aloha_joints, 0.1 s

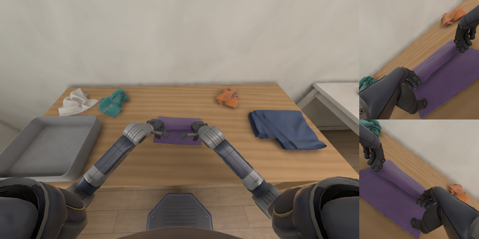R joints 53 25 -89 113 2 -76 42, 455 -81 849, 8 9 -99, 100 5 8, 37, tips 15 21 124, 21 73 126, 4 73 125, -13 74 121, -28 76 109. L joints 61 32 -91 111 15 -69 34, 467 107 848, 7 -11 -99, -98 17 -9, 37, tips 15 -21 124, 21 -73 125, 4 -73 125, -13 -74 122, -27 -76 109. Torso joints 572. Base. Head 0 52. Camera 108 0 1427, 62 0 -79, 0 -100 0
[1.063, 0.553, -1.590, 1.942, 0.266, -1.203, 0.595, 0.39, 0.015, -0.021, 0.124, 0.021, -0.073, 0.125, 0.004, -0.073, 0.125, -0.013, -0.074, 0.122, -0.027, -0.076, 0.109, 0.929, 0.430, -1.547, 1.964, 0.039, -1.328, 0.740, 0.39, 0.015, 0.021, 0.124, 0.021, 0.073, 0.126, 0.004, 0.073, 0.125, -0.013, 0.074, 0.121, -0.028, 0.076, 0.109, 0.572, 0.000, 0.000, 0.000, -0.002, 0.902]

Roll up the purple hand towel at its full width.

[1.107, 0.530, -1.660, 1.882, 0.239, -1.132, 0.583, 0.46, 0.015, -0.016, 0.124, 0.021, -0.077, 0.125, 0.004, -0.078, 0.125, -0.013, -0.078, 0.122, -0.027, -0.080, 0.109, 1.005, 0.389, -1.622, 1.904, 0.011, -1.251, 0.726, 0.46, 0.015, 0.016, 0.124, 0.021, 0.078, 0.126, 0.004, 0.078, 0.125, -0.013, 0.078, 0.121, -0.028, 0.080, 0.109, 0.573, 0.000, 0.000, 0.000, 0.000, 0.902]
